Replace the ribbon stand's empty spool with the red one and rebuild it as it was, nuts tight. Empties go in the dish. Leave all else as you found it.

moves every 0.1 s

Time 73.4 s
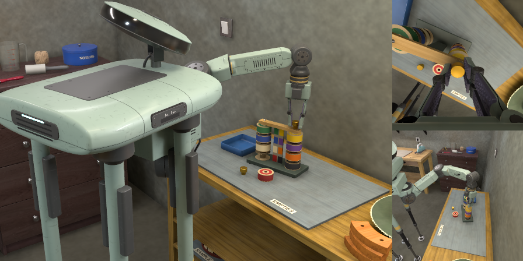C522 R589665682500600500598500479025e501623677

R500500500500446500500e500502501
R500500500500445500500e499499499
R500500500500446500500e500501500
R500500500500445500500
R500500500500446500500
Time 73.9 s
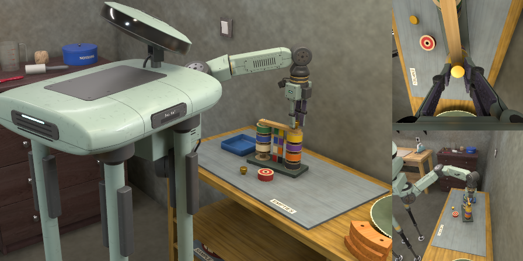C522 R589665682500600500575500566025e501623677

R500500500500449500510e498489495
R500500500500468500509
R500500501500489500500
hold
R500500500500504500500
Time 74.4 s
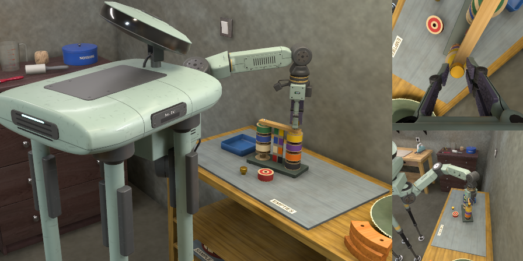C522 R589665682500600500524500597034e501620675

R500500499500522500500
R500500500500540500500
R500500500500549500500
R500500500500549500500
R500500500500549500500
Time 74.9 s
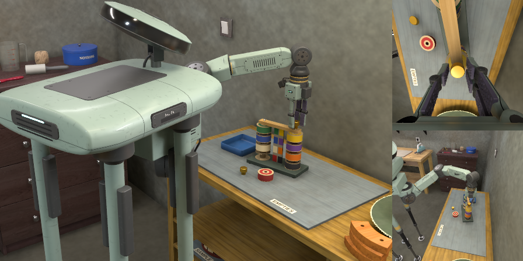C522 R589665682500600500581500558034e502624678

R500500500500549500500
R500500500500550500500
R500501500500550500500
R501500500501549500500e504513504
R500500500500550500500
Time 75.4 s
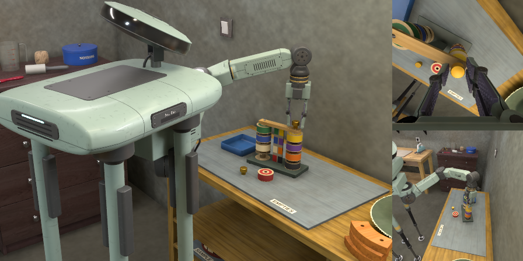C522 R589665682500600500597500477034e503631680

R500500500500549500500
R500500500500550500500
R500500499500550500500e499497499
R500500500500550500500
R499500500500549500500
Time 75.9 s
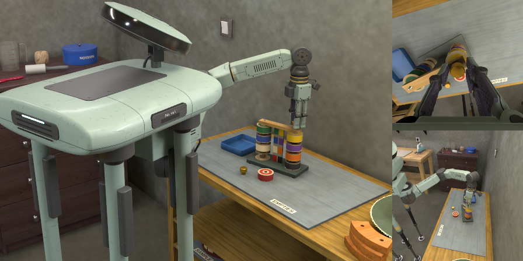C522 R589665682500600500529500404034e504633681

R500501500500547500500e500502501
R500500500500528500500
R500499500
R500500500500501500500
hold
